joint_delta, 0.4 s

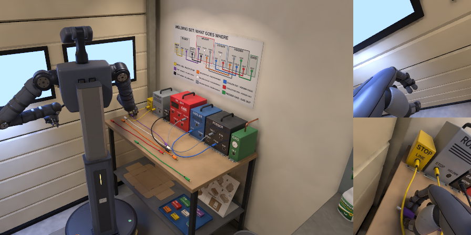R joints 20 15 -5 62 -22 -74 94, 545 -429 835, 12 1 -99, 7 -100 0, 22, tips 15 28 125, 24 65 125, 6 64 125, -10 40 66, -21 39 60. L joints -5 53 -61 143 -25 -92 104, 289 201 986, 16 -11 -98, -86 -50 -9, 23, tips 15 -27 125, 24 -66 126, 7 -66 125, -10 -40 66, -22 -40 59. Torso joints 884. Base. Camera -1673 206 1938, 81 -39 -44, -42 -91 3

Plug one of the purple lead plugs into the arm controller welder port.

R499500501497502502501491t500505500i500495500m500496501r500500500l500500500 L501499500500501499499501t500500500i500500500r500500500l500500500 B500500500
